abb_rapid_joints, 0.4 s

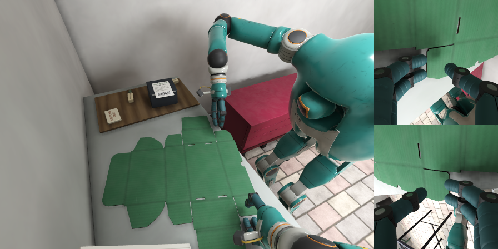R joints 88 85 -63 126 -80 49 -15, 457 -131 44, 17 56 -81, -23 -78 -59, 24, tips 0 -21 146, 12 20 147, -12 20 147. L joints 83 64 -47 80 -66 86 -73, 547 187 30, -17 -57 -81, -22 -78 59, 24, tips 0 21 145, 12 -20 146, -12 -20 146. Torso joints 395. Base. Camera 768 291 530, -27 -66 -70, -92 38 0
T_ROB_R: MoveAbsJ [88.1,85.4,-62.6,125.6,-79.8,48.9,-15.2], vmax, fine, tool0;
T_ROB_R: g_MoveTo 23.7;
T_ROB_R: Set_thumb [0.0,-20.9,145.6];
T_ROB_R: Set_index [11.5,19.9,146.7];
T_ROB_R: Set_middle [-11.5,19.9,146.7];
T_ROB_L: MoveAbsJ [83.1,64.3,-46.6,80.3,-65.7,86.4,-73.3], vmax, fine, tool0;
T_ROB_L: g_MoveTo 23.8;
T_ROB_L: Set_thumb [0.0,20.9,145.3];
T_ROB_L: Set_index [11.5,-20.0,146.4];
T_ROB_L: Set_middle [-11.5,-20.0,146.4];
Set_torso [395.1];
Set_base [0.0,0.0,0.0];

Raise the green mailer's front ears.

T_ROB_R: MoveAbsJ [85.5,84.4,-63.8,125.2,-82.8,46.7,-15.5], vmax, fine, tool0;
T_ROB_R: Set_thumb [0.0,-20.7,145.7];
T_ROB_R: Set_index [11.5,19.7,146.9];
T_ROB_R: Set_middle [-11.5,19.7,146.9];
T_ROB_L: MoveAbsJ [82.3,63.8,-46.9,79.9,-66.4,85.7,-74.0], vmax, fine, tool0;
T_ROB_L: g_MoveTo 24.1;
T_ROB_L: Set_thumb [0.0,20.8,145.3];
T_ROB_L: Set_index [11.5,-20.3,146.6];
T_ROB_L: Set_middle [-11.5,-20.3,146.6];
Set_base [0.1,0.2,0.0];
